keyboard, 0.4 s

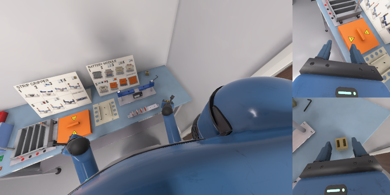R 191 753 452, 21 64 73, 96 0 -28, 64. L -457 629 92, -73 67 14, 19 0 98, 59. Base. Camera 809, 0 83 55, 100 0 0

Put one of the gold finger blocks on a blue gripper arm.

R> d2 f27 w10 q1 x14
